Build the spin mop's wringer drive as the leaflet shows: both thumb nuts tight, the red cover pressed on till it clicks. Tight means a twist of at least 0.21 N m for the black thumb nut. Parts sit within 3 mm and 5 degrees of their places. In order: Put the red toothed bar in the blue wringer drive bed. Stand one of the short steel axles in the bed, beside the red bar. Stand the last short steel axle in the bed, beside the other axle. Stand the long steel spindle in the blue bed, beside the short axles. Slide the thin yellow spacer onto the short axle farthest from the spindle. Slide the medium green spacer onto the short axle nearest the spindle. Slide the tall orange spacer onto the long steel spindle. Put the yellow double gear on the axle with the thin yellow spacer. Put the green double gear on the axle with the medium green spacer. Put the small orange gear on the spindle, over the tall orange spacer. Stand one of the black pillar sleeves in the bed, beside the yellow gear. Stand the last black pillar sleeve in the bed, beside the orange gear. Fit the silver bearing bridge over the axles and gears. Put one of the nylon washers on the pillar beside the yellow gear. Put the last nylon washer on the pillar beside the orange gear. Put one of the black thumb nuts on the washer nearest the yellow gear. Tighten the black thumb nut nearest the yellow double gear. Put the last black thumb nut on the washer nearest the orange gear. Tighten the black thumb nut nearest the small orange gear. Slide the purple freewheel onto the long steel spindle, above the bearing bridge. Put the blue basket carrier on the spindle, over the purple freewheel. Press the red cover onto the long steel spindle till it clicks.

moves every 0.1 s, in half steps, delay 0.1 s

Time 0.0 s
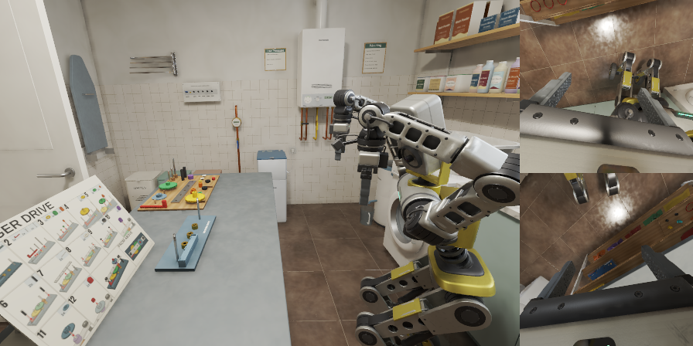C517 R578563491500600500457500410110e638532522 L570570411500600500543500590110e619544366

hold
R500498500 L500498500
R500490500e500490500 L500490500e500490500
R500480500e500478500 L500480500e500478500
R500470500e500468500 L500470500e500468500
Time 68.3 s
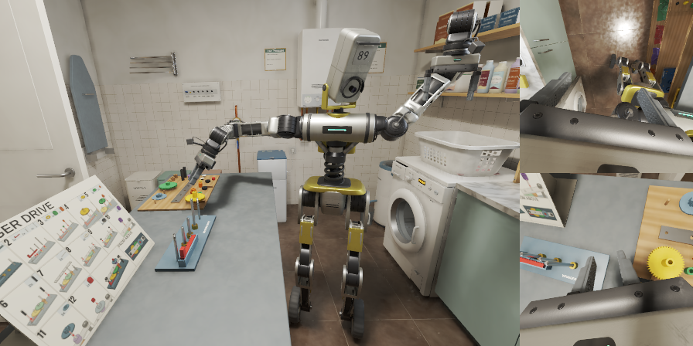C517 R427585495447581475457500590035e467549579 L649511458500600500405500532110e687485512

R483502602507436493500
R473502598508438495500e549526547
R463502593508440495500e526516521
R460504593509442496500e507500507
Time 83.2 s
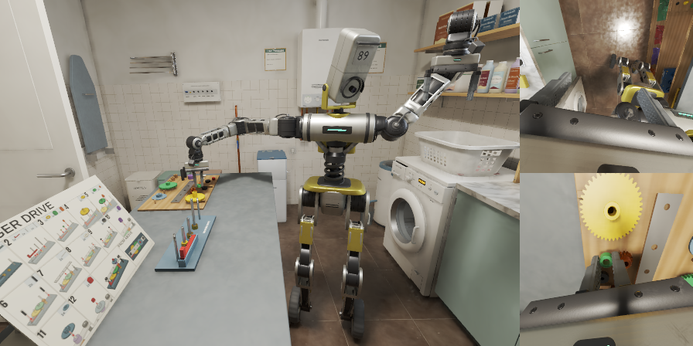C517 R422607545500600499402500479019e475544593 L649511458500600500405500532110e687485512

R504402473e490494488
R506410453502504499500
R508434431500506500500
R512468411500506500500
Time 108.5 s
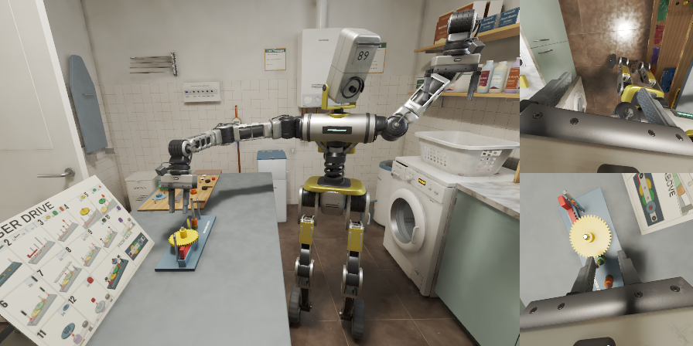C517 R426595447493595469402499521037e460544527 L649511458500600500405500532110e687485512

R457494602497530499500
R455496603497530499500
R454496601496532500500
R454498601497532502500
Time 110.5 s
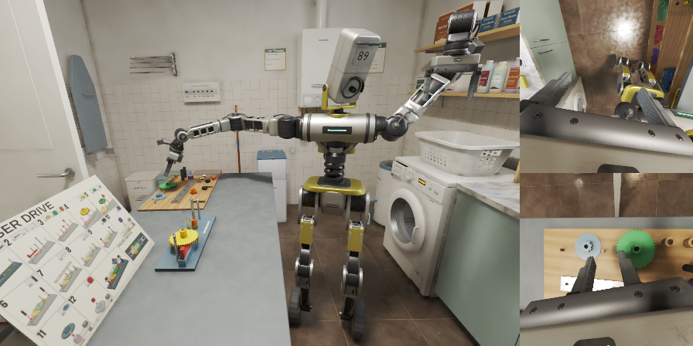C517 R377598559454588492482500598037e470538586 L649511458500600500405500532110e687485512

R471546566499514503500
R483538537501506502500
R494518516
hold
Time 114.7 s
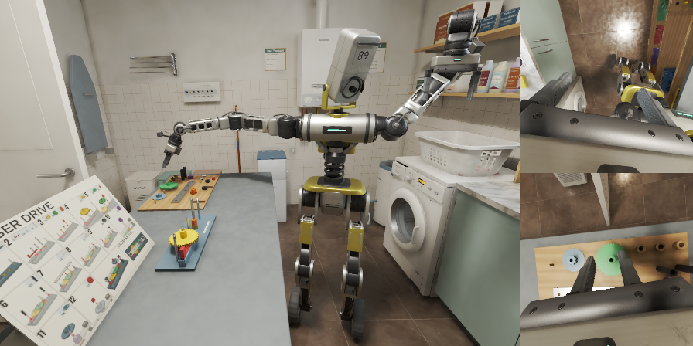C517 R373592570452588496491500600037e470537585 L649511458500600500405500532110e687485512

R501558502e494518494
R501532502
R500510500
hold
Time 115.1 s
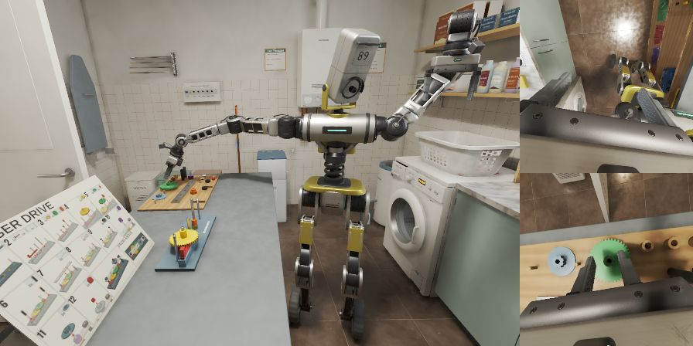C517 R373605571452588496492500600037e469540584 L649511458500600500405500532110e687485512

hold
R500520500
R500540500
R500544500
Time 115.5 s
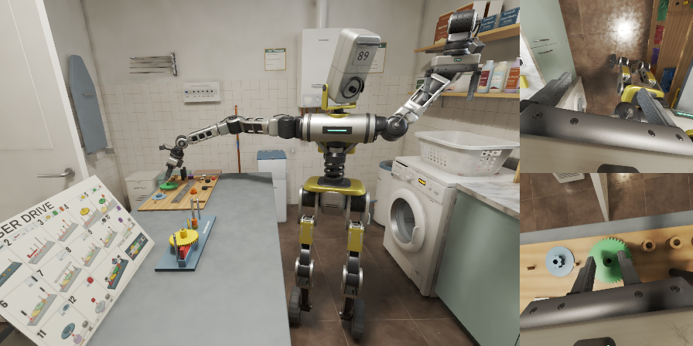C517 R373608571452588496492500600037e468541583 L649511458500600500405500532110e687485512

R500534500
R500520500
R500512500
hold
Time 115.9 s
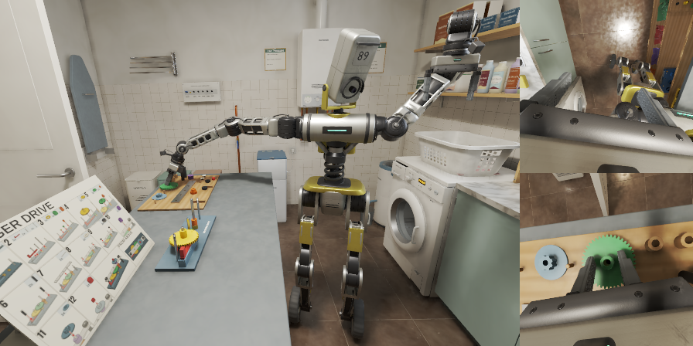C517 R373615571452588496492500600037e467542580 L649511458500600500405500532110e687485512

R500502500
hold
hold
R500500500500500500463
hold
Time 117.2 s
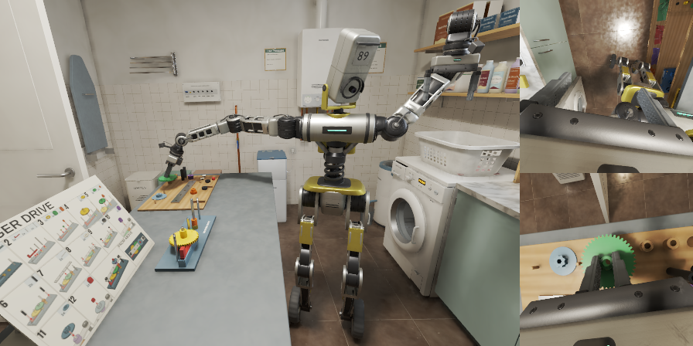C517 R373601571452588496492500600019e469539584 L649511458500600500405500532110e687485512

R508396483e508480512
R513398472500498500500e504478507
R521410455e506482506
R530430435498498501500
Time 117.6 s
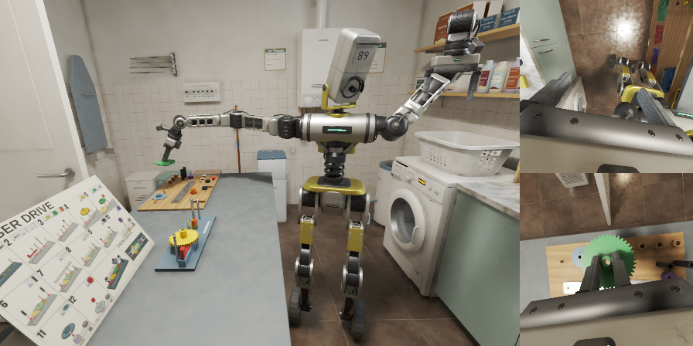C517 R376578566452588496491500600019e471535587 L649511458500600500405500532110e687485512

R538456418500498500500
R544482407500496500500
R547498400
R547502400499496498500
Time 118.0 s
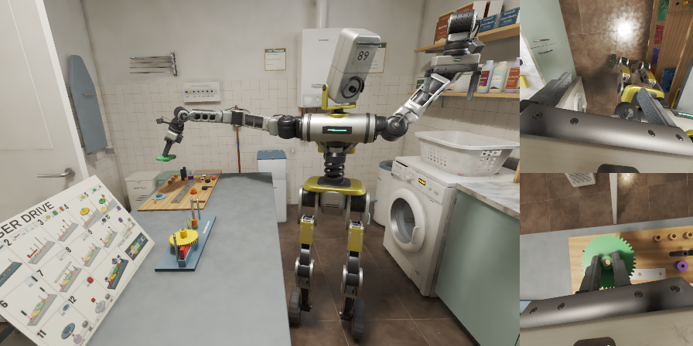C517 R384571548452587495489500599019e472532588 L649511458500600500405500532110e687485512

R547500400
R547500403500496500500
R547500400e480512470
R546500401499498498500e476516459
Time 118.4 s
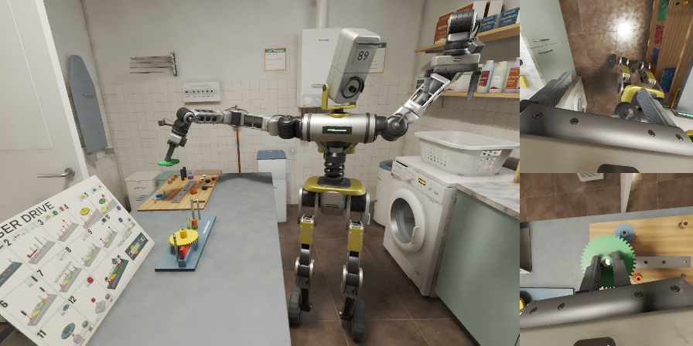C517 R394571527452588494487499599019e469532584 L649511458500600500405500532110e687485512

R546500401499496498500e472522454
R547502403
R547498400
R548500402500496500500
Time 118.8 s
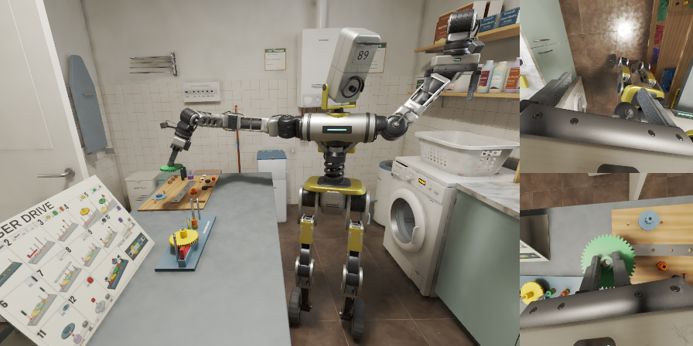C517 R404571505453588493485500599019e464536574 L649511458500600500405500532110e687485512

R548500402
R547500403500496500500
R546500401
R546498401500496500500
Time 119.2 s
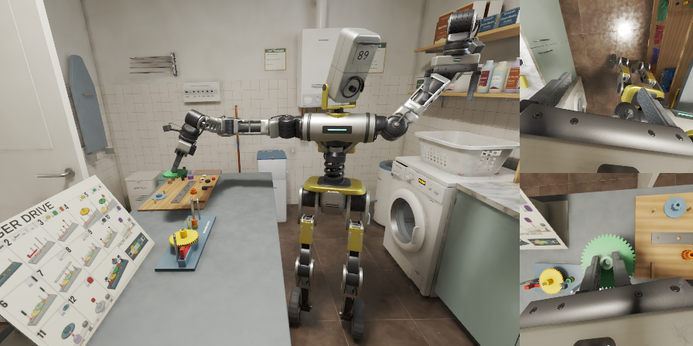C517 R414571484453588492482500598019e459540558 L649511458500600500405500532110e688485512

R548498402
R547500403498496501500
R545508404
R544524407500498500500
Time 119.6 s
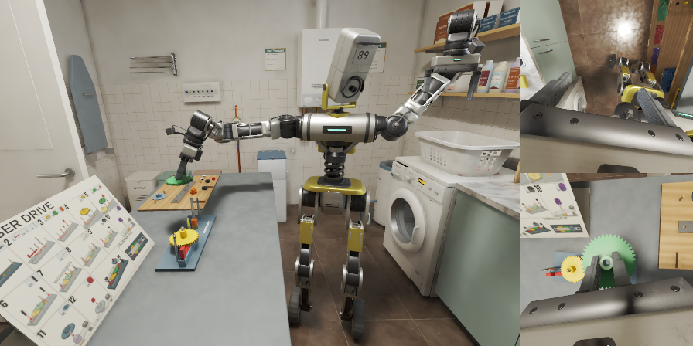C517 R425571463453588490480500598019e458544539 L649511458500600500405500532110e688485512

R539548420500498500500
R529574441
R516586466
R509580485
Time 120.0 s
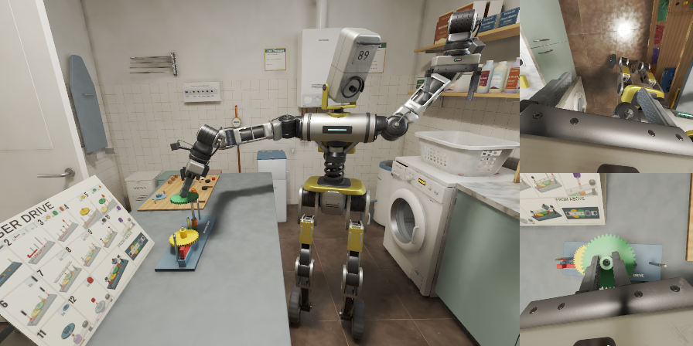C517 R432583448453588490479500598019e461548524 L649511458500600500405500532110e688485512

R504556495
R502526499
hold
hold
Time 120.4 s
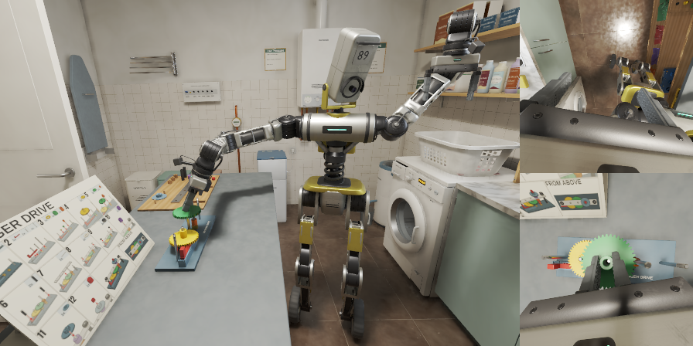C517 R432593446453588489479500598019e462553524 L649511458500600500405500532110e688485512

R500506500
R500512500
R500514500
R500510500
R500508500
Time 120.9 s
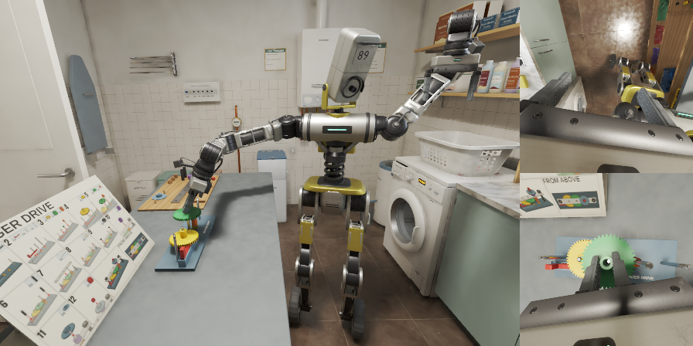C517 R432595446453588490479500598019e462553524 L649511458500600500405500532110e688485512

R500508500
R500506500
hold
hold
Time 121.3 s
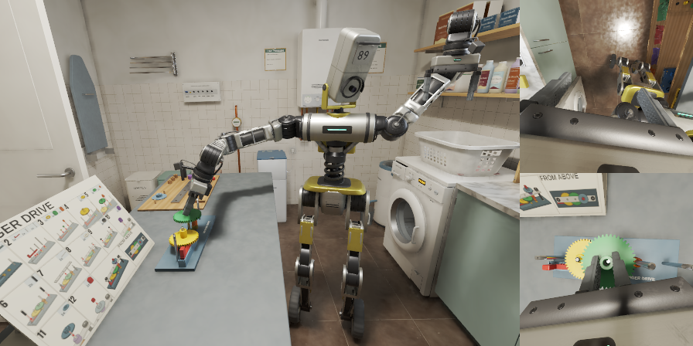C517 R432597446453588490479500598019e462554524 L649511458500600500405500532110e688485512

hold
R501518502
R501534502
R500542500
R500540500
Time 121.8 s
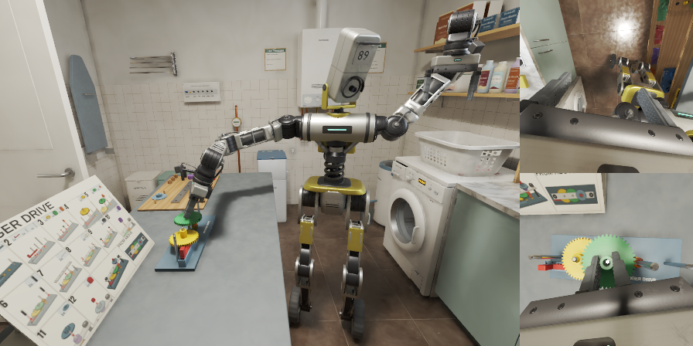C517 R432600446453588490479500598019e462555524 L649511458500600500405500532110e688485512

R500530500
R500514500
R500504500
hold
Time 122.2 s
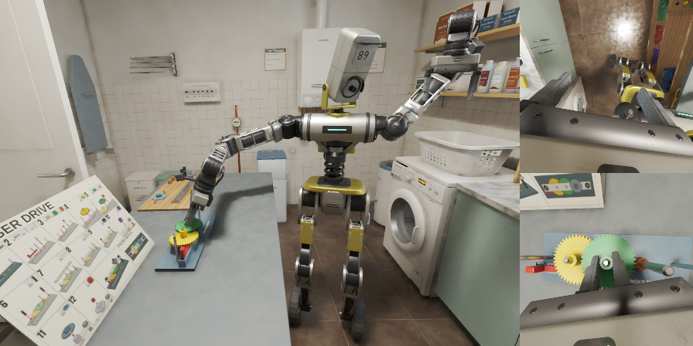C517 R432607446453588489479500598019e463557524 L649511458500600500405500532110e688485512

R500500500
hold
R500500500500500500517
hold
hold
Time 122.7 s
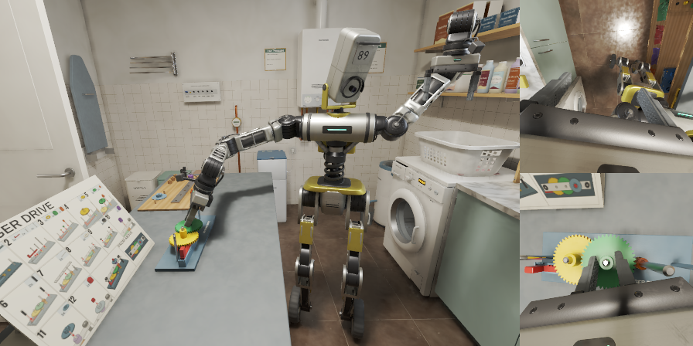C517 R432607446453588489479500598036e463557524 L649511458500600500405500532110e688485512

hold
R500492500
R499454503
R498412508502500499500
R495402529502500496500
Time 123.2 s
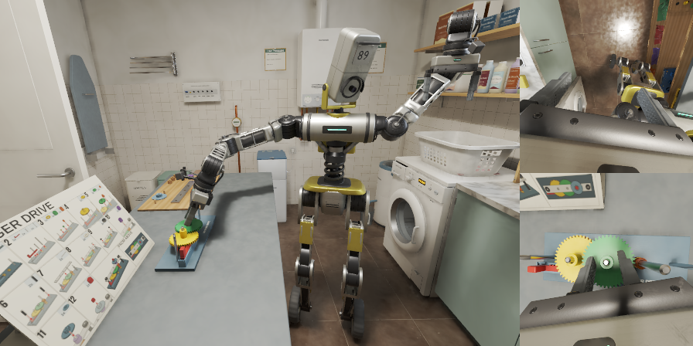C517 R432603446453588489479500598036e462556524 L649511458500600500405500532110e688485512

R490416554502500492500
R484450582502500489500
R482480600503500486500
R480498608504500483500
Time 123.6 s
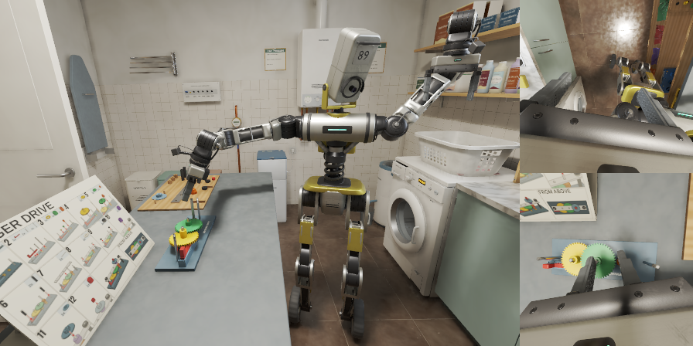C517 R430586457458590491479500598036e459549533 L649511458500600500405500532110e688485512

R478502610504500483500
R478502610505500485500
R481502610505500485500
R481502610504500483500
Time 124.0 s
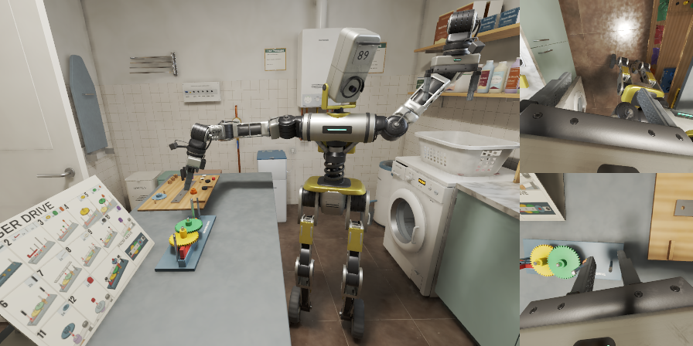C517 R426585481468594493479500598036e458544555 L649511458500600500405500532110e688485512

R478502610504500483500
R480500608505500485500e526468574
R481500610505500485500
R480500608504500483500
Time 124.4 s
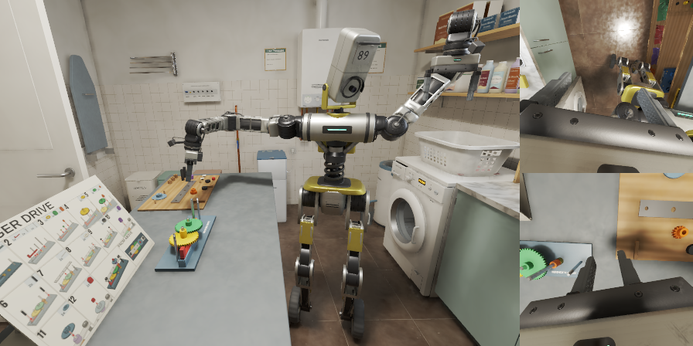C517 R422586505479598495478500598036e463535573 L649511458500600500405500532110e688485512

R479502611504500483500
R478502610505500485500
R480504608503500486500
R482516605503500486500
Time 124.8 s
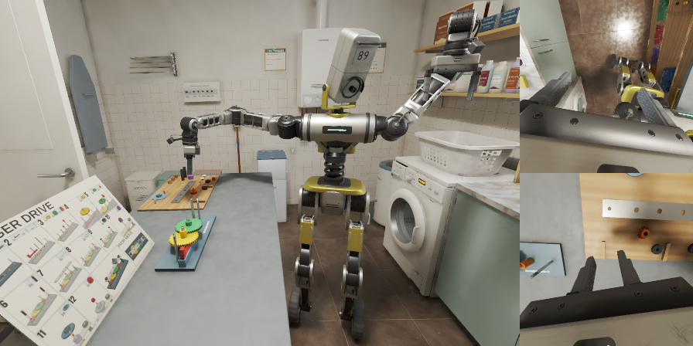C517 R417586528490600498478500598036e470529584 L649511458500600500405500532110e687485512

R483536595504500488500e516498521
R486566571503500491500e502510506
R491590544e497512499
R495590522e494514494
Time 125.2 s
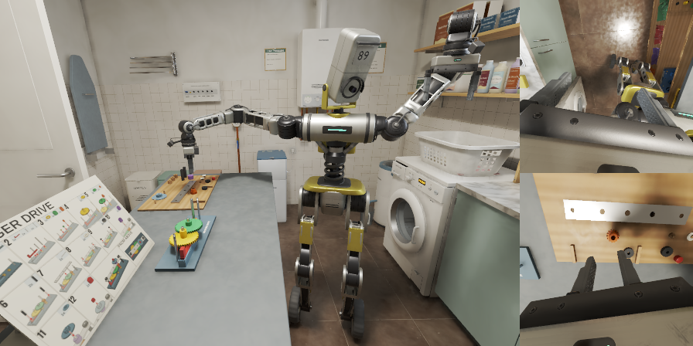C517 R414594548500600499478501598036e473529588 L649511458500600500405500532110e687485512

R498572508
R500540500
R500512500
hold
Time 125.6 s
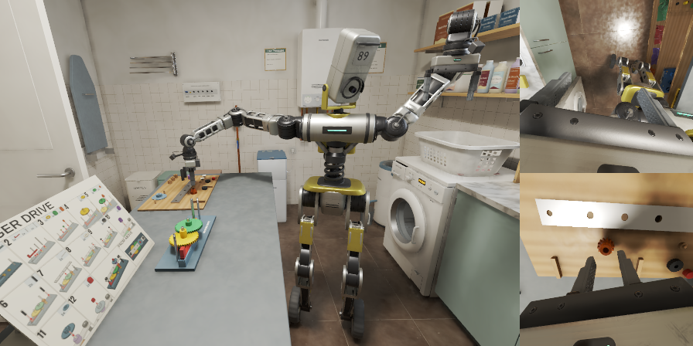C517 R413609551500600500478500598036e472531587 L649511458500600500405500532110e687485512

hold
R497520499
R497538499
R497540499
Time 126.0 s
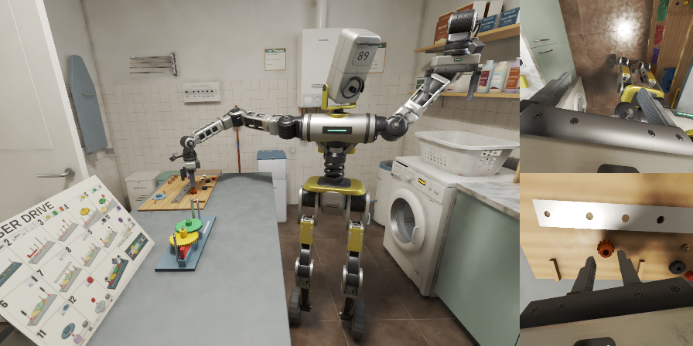C517 R413612551500600500478500598036e471531586 L649511458500600500405500532110e687485512

R497530499
R500520500
R502512499
hold
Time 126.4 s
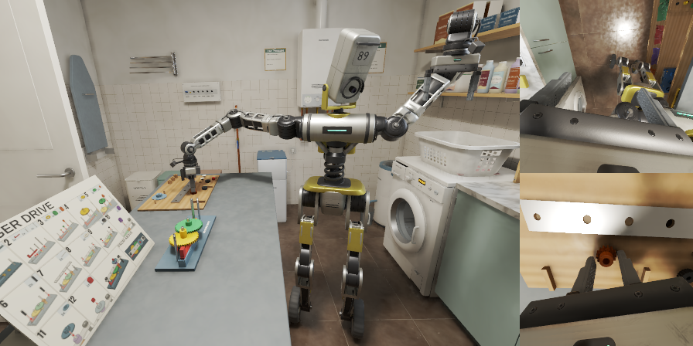C517 R413618551500600500478500598036e469533584 L649511458500600500405500532110e687485512

hold
hold
R500500500500500500463
hold
hold
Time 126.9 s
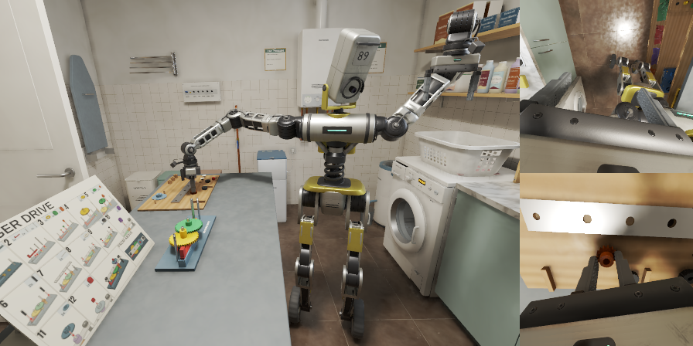C517 R413618551500600500478500598021e469533584 L649511458500600500405500532110e687485512

R500500500
R500490500
R500472500
R499446498
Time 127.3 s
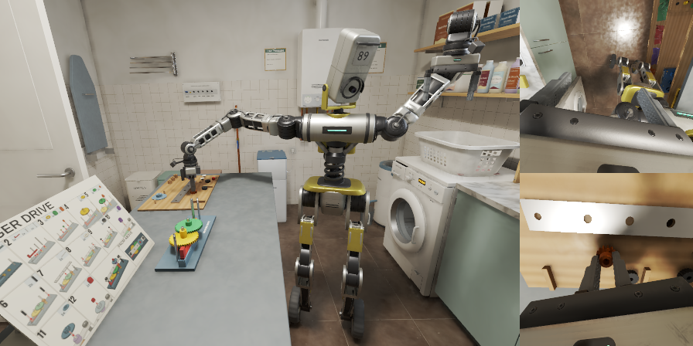C517 R413617551500600500478500598020e470533584 L649511458500600500405500532110e687485512

R501420494
R505406482e513488516
R510406465e503496505
R513418444
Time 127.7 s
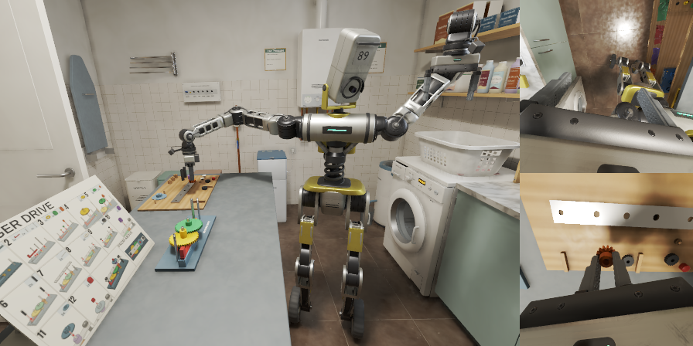C517 R414599548499600500478500598020e472530587 L649511458500600500405500532110e687485512

R519434426
R522448412
R522462405
R524474401
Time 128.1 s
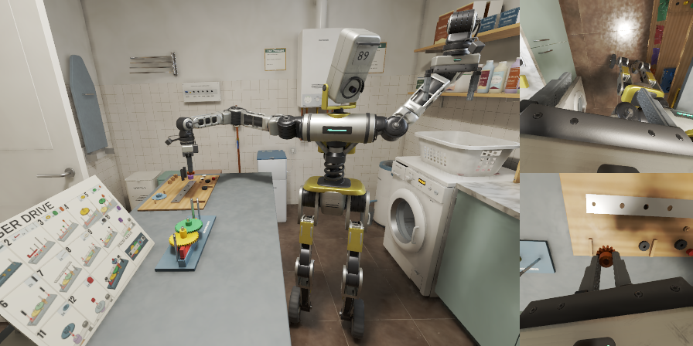C517 R418586532500600500478500598020e470530584 L649511458500600500405500532110e687485512

R526484400
R525490398
R526494397
R526498397
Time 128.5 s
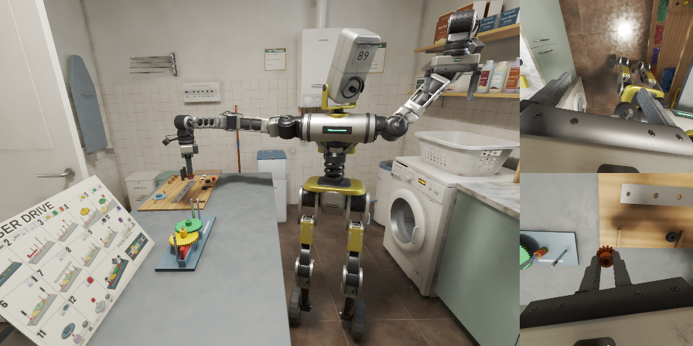C517 R423582510500600500478500598020e463536572 L649511458500600500405500532110e687485512

R524500397
R524502397
R526502397e490524407
R526502397e497516407
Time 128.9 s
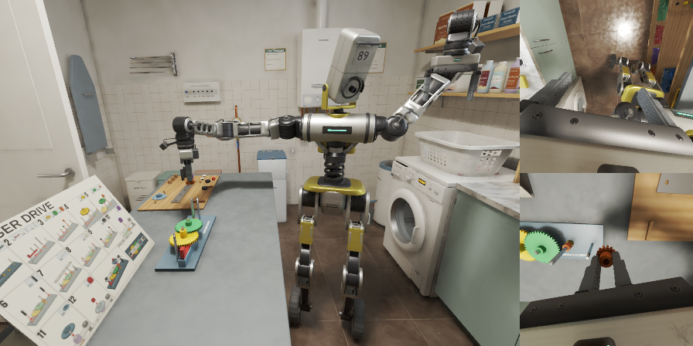C517 R428582488500600500478500598020e458544553 L649511458500600500405500532110e687485512

R525502398
R523506407500500500500
R520510420
R515510445
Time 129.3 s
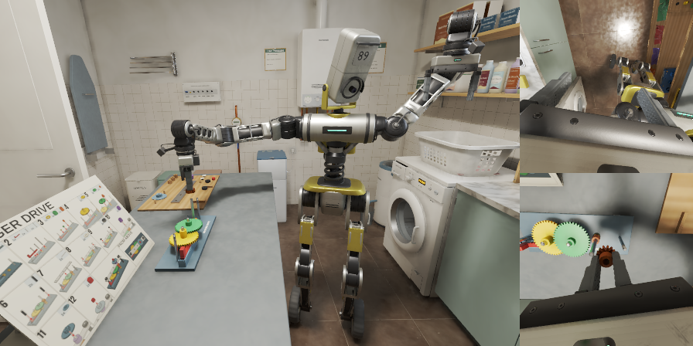C517 R433583467501600500478500598020e459547533 L649511458500600500405500532110e687485512

R507504474
hold
hold
hold
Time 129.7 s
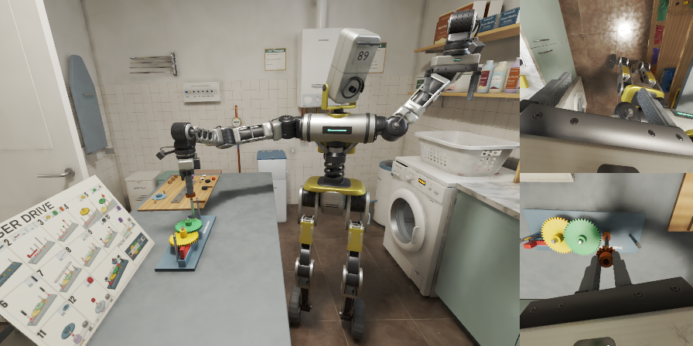C517 R435584462500600500478500598020e460548526 L649511458500600500405500532110e687485512

R500508500
R499514503
R499514503
R500510500
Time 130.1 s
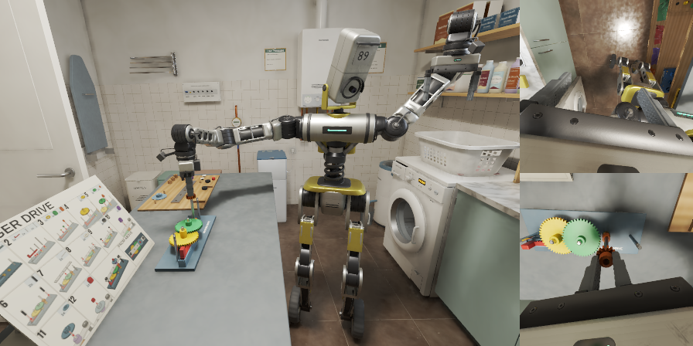C517 R435586462500600500478500598020e460548527 L649511458500600500405500532110e687485512

R499510498
R500510500
R500506500
R500502500
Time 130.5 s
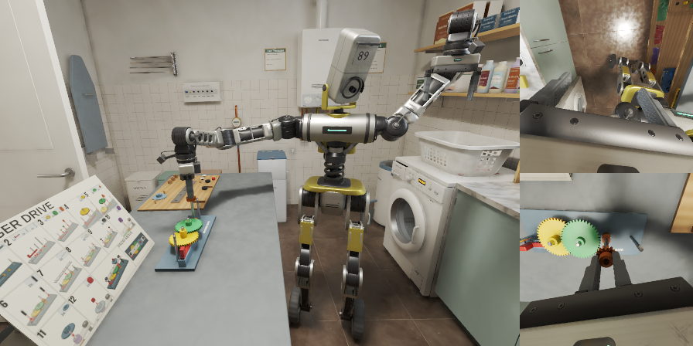C517 R435588462500600500478500598020e460549527 L649511458500600500405500532110e687485512

hold
hold
R500524500
R500546500
R500556500
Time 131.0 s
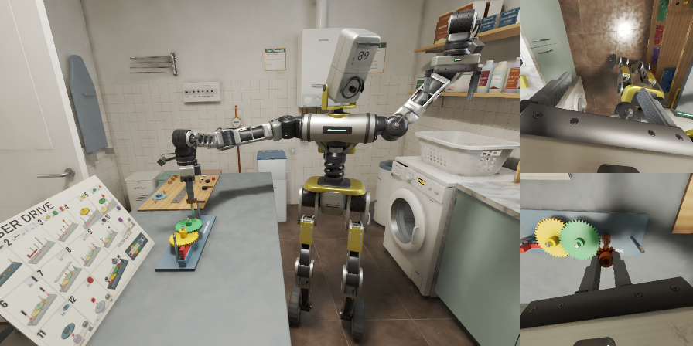C517 R435592462500600500478500598020e460550527 L649511458500600500405500532110e687485512

R500556500
R500556500
R500552500
R500536500
